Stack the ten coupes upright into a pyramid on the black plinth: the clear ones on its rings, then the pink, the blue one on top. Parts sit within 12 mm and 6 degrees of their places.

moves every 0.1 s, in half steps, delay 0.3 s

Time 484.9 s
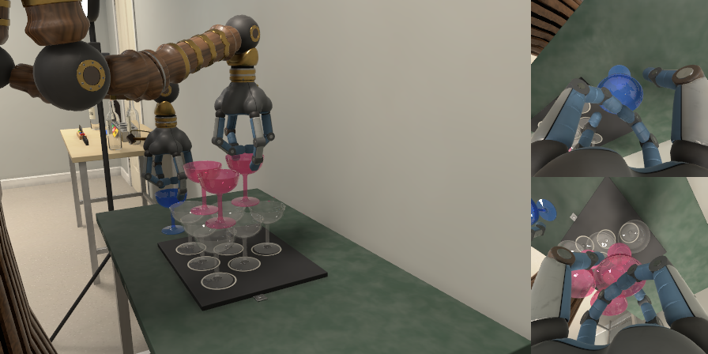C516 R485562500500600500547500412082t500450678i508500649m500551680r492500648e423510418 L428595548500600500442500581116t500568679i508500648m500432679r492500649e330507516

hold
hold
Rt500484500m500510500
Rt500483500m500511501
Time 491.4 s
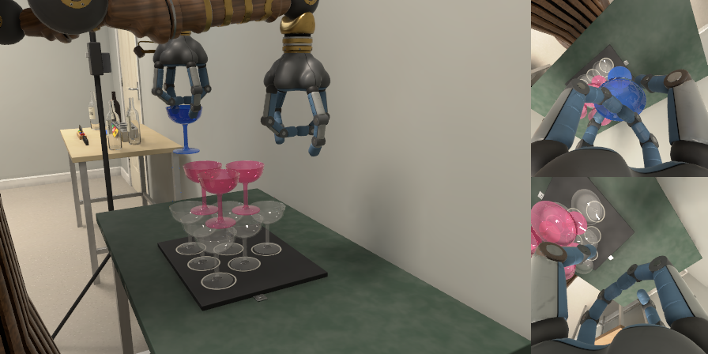C516 R515547469499600500547501412115t500433679i508500649m500567679r492500648e427481414 L446534524500600501442500581082t500550678i508500648m500449680r492500649e344481516

R541510456 L560498423
R529506468 L550498432
R514502483 L540498445
L529496461
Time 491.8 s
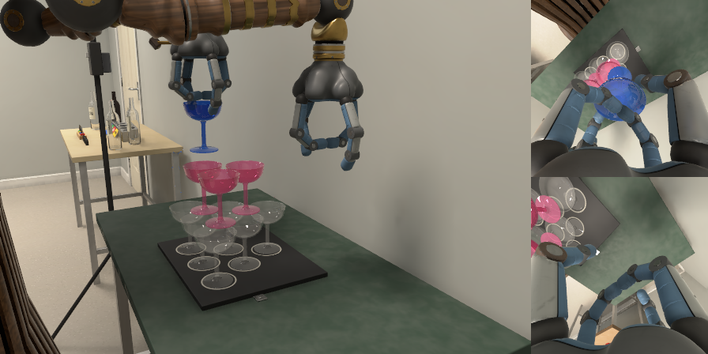C516 R530551455499600500547501412115t500433679i508500649m500567679r492500648e434480415 L463531504499600501442499581082t500550678i508500648m500449680r492500649e364482512

L514496480
L501498494
hold
L496498502498500499500
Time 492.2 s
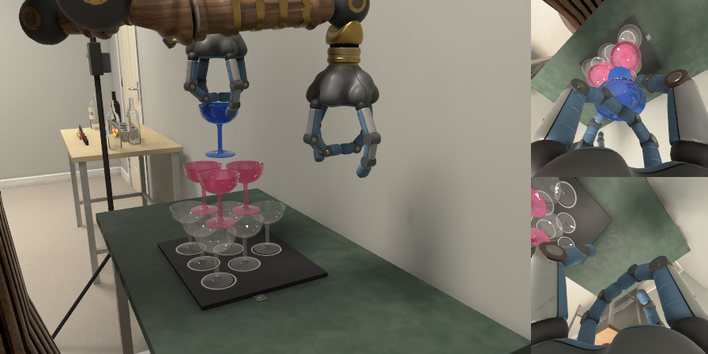C516 R533552451500600500547500412115t500433679i508500649m500567679r492500648e435480415 L471530493499600501442499581082t500550678i508500648m500449680r492500649e371481511

hold
hold
R497496501 L496500502
R496496502
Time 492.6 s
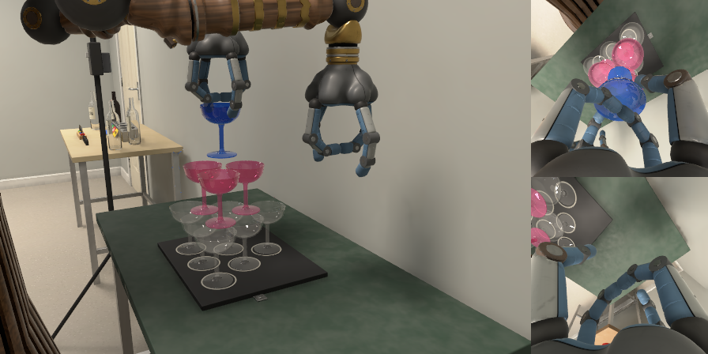C516 R533552452500600500547500412115t500433679i508500649m500567679r492500648e435480415 L472530493500600500442500581082t500550678i508500648m500448680r492500649e371481511

hold
hold
hold
L495512502
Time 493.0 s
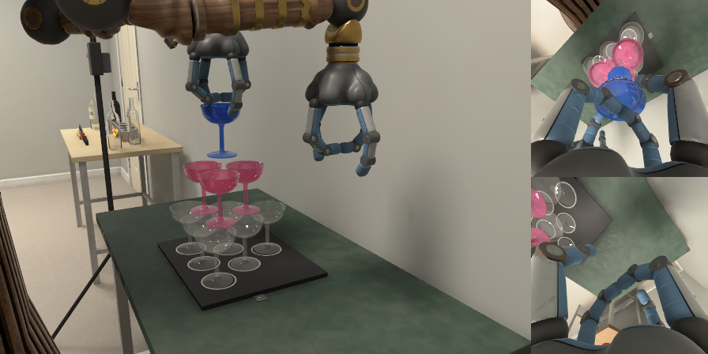C516 R533552452500600500547500412115t500433679i508500649m500567679r492500648e435480415 L472531493500600500442500581082t500550678i508500648m500448680r492500649e371481511

L495526502
L496532502
L497526501
L497518501
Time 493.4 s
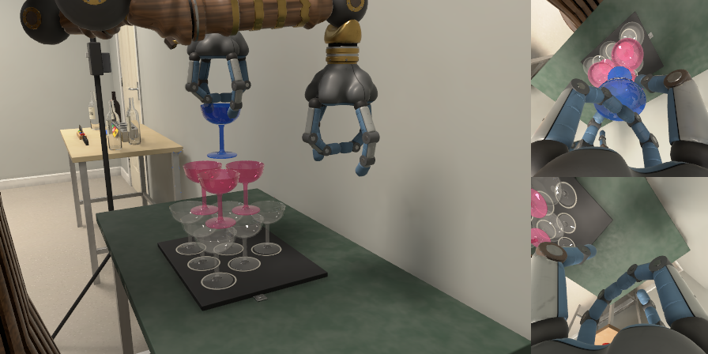C516 R533552452500600500547500412115t500433679i508500649m500567679r492500648e435480415 L472532493500600500442500581082t500550678i508500648m500448680r492500649e371482511

L497508501
L497502501
hold
hold
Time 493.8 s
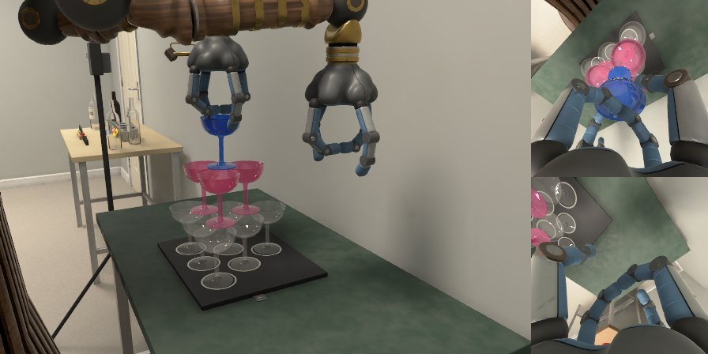C516 R533552452500600500547500412115t500433679i508500649m500567679r492500648e435480415 L472538493500600500442500581082t500550678i508500648m500448680r492500649e370482511

Lt500516500m500490500
Lt500517500m500489501
Lt500518500m500488501
Lt500510500m500490500
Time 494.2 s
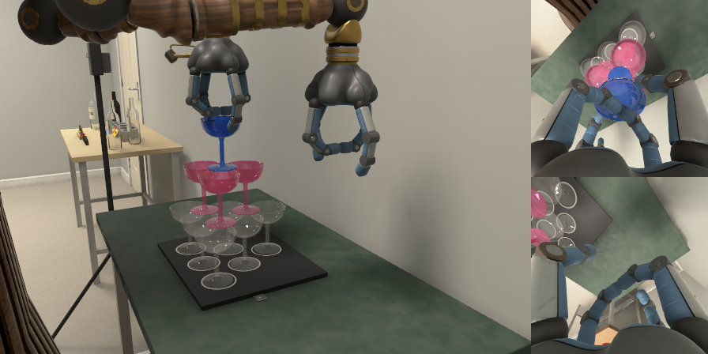C516 R533552452500600500547500412115t500433679i508500649m500567679r492500648e435480416 L472538493500600500442500581082t500550678i508500648m500449680r492500649e370482511

Lt500502501m500493499
Lt500498501m500496499
Lm500499499
Lt500498500
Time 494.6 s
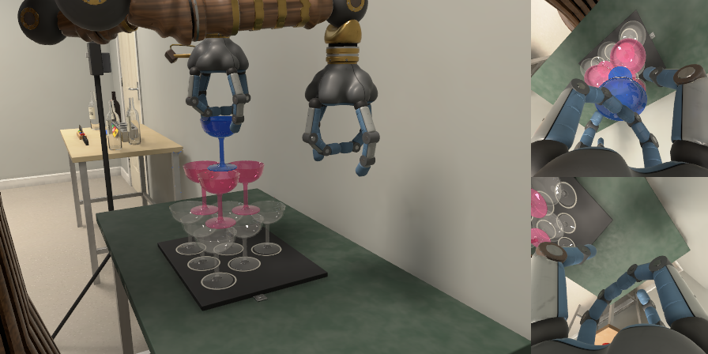C516 R533552452500600500547500412115t500433679i508500649m500567679r492500648e435480416 L472538493500600500442500581116t500570678i508500648m500435680r492500649e370482511

hold
hold
L494478506
L488456516
L477450537
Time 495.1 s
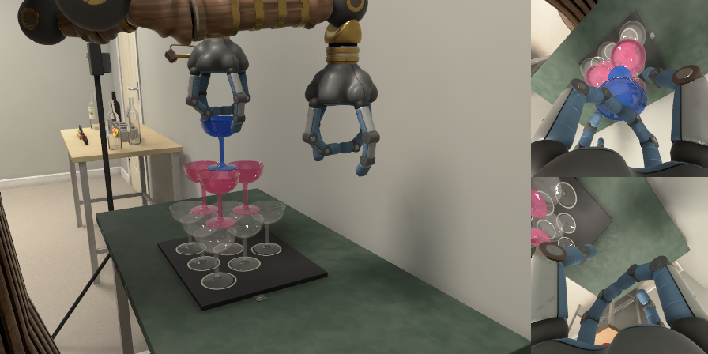C516 R533552452500600500547500412115t500433679i508500649m500567679r492500648e435480416 L472538493500600500442500581115t500567679i508500648m500433679r492500649e370482511

L464456560
L455466580
L450476591
L448486595
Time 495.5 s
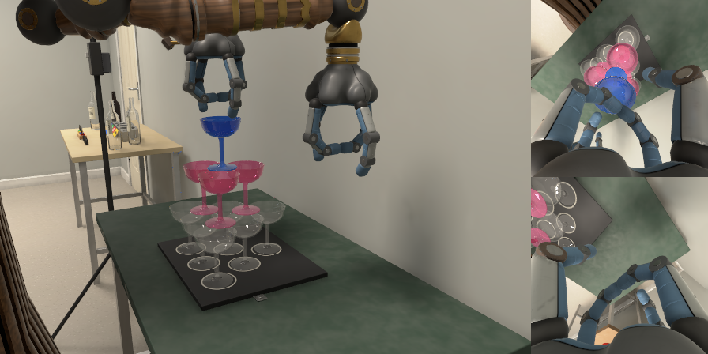C516 R533552452500600500547500412115t500433679i508500649m500567679r492500648e435480416 L469530499500600500442500582115t500567679i508500648m500433679r492500649e368482512

L448490597
L448494597
L447496594
L452498585
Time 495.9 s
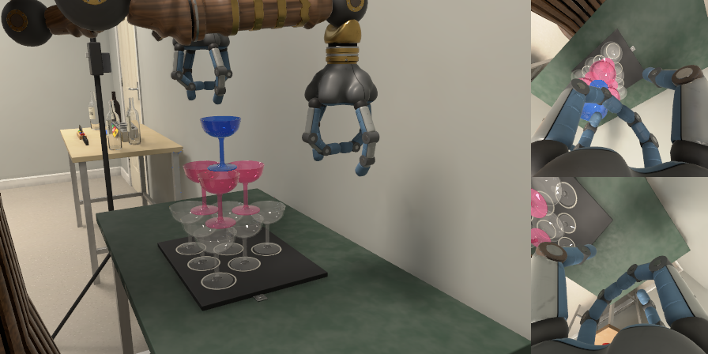C516 R533552452500600500547500412115t500433679i508500649m500567679r492500648e435480415 L457525521500600499442501582115t500567679i508500648m500433679r492500649e356482514

L458498575
L465500561e483498509
L473500547
L486498524
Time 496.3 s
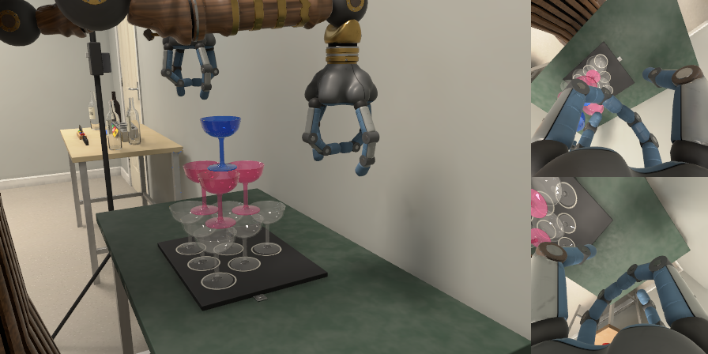C516 R533552452500600500547500412115t500433679i508500649m500567679r492500648e435480416 L448524538500600499442501582115t500567679i508500648m500433679r492500649e351482515

hold
hold
L498500496
Li493500495r507500494
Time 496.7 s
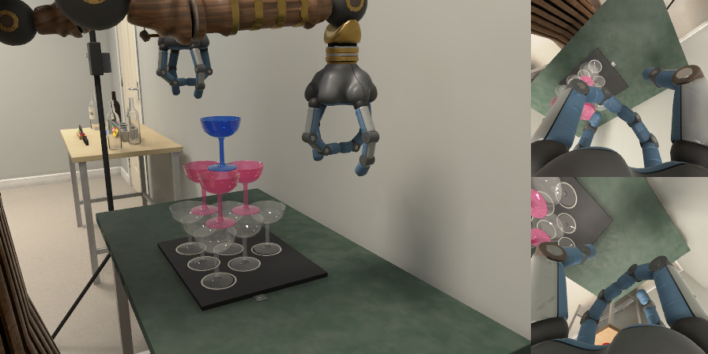C516 R533552452500600500547500412115t500433679i508500649m500567679r492500648e435480416 L443524547500600499442501581115t500567679i508500648m500433679r492500649e348482516

Lt500506502i503500508m500493501r498500505
Lt500518503i534500529m500480502r466500528
Lt500530502i575500534m500467501r425500534
Lt500534498i580500522m500467499r419500523
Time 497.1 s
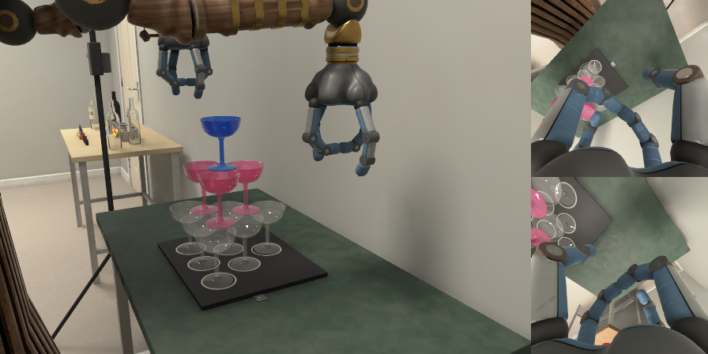C516 R533552452500600500547500412115t500433679i508500649m500567679r492500648e435480416 L443524546500600500442500581115t500568679i508500649m500433679r492500649e347482516

L498498499t500520498i566500502m500477498r434500502
Lt500511498i537500494m500489498r463500494
Lt500506498m500497499
hold
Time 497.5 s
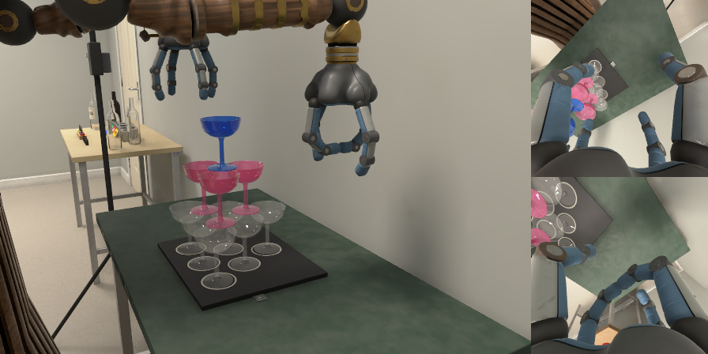C516 R533552452500600500547500412115t500433679i508500649m500567679r492500648e435480416 L443524546500600500442500581193t500606680i592500684m500393680r408500684e348482516

Lt500502499
Rt500499501i494500496m500501501r506500497 Lt500499500
Rt500490502i508500511m500510502r491500514
Rt500475503i545500532m500524503r454500533
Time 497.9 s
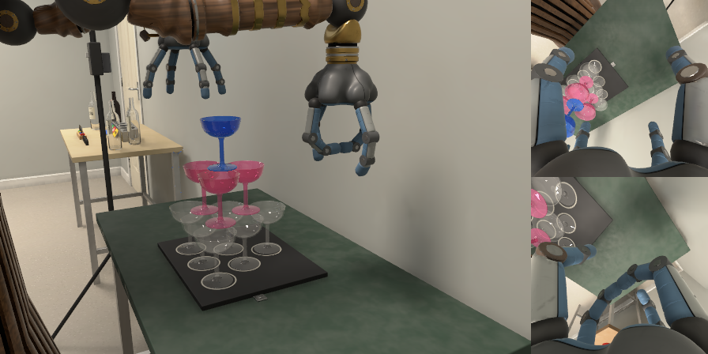C516 R533552452500600500547500412115t500433679i508500649m500567679r492500648e435480416 L444524546500600500442500581196t500612678i609500679m500391679r391500679e348482516

Rt500465500i583500531m500533500r416500531
Rt500471498i586500515m500531497r415500514
Ri558500498r443500498
Rt500493498i527500494m500509498r473500494
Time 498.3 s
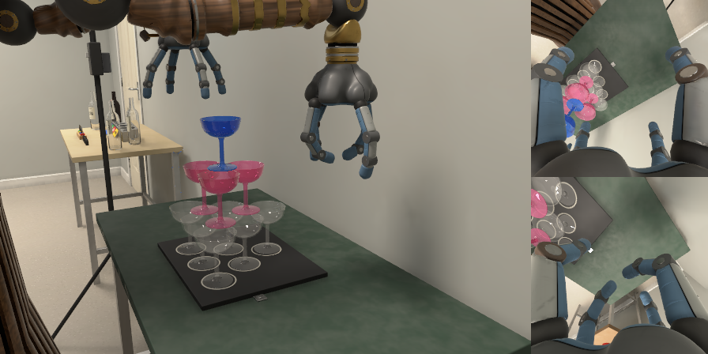C516 R533552452500600500547500412151t500414682i534500674m500584682r465500675e435480416 L444524546500600500442500581196t500610679i609500679m500391679r390500679e348482516

Ri510500497r490500497
hold
hold
hold
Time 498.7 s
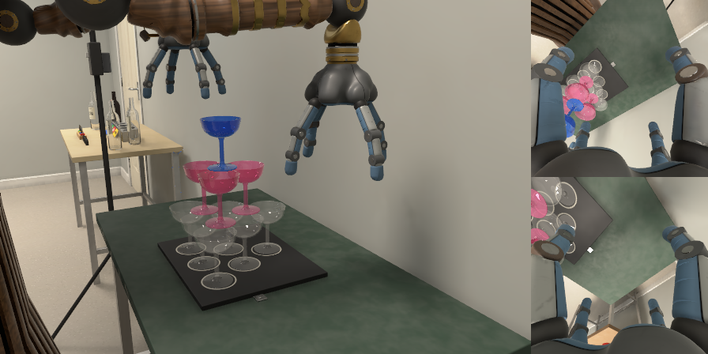C516 R533552452500600500547500412195t500391679i607500679m500609679r392500679e435480416 L444524546500600500442500581196t500610679i609500679m500391679r390500679e348482516

hold
hold
hold
hold
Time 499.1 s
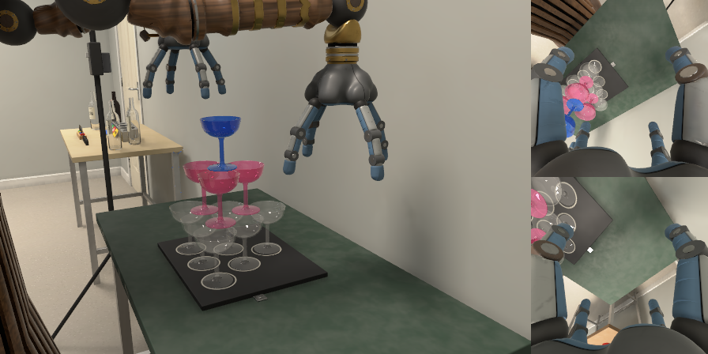C516 R533552452500600500547500412195t500390679i610500679m500610678r390500679e435480416 L444524546500600500442500581196t500610679i609500679m500391679r390500679e348482516

hold
hold
hold
hold
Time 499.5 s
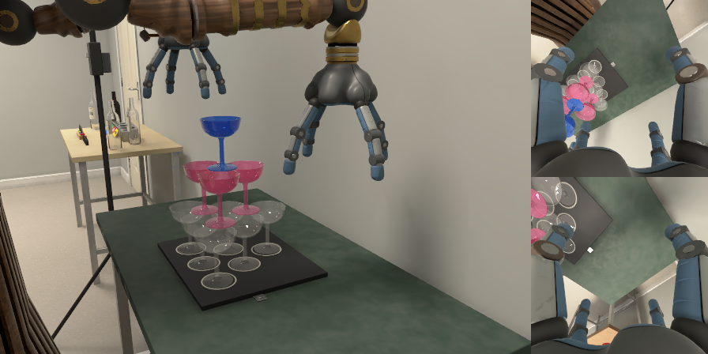C516 R533552452500600500547500412195t500390679i610500679m500610678r390500679e435480416 L444524546500600500442500581196t500610679i609500679m500391679r390500679e348482516

hold
hold
hold
hold
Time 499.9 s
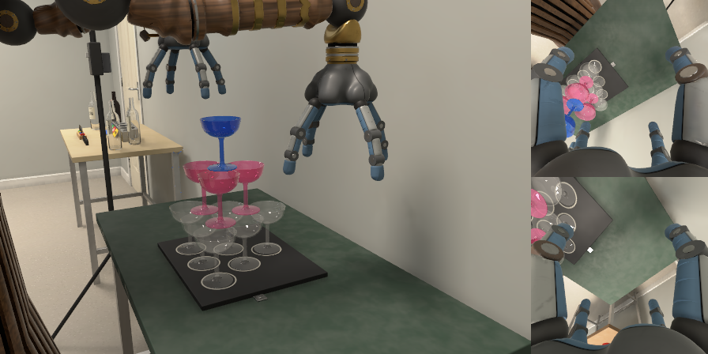C516 R533552452500600500547500412195t500390679i610500679m500610678r390500679e435480416 L444524546500600500442500581196t500610679i609500679m500391679r390500679e348482516

done
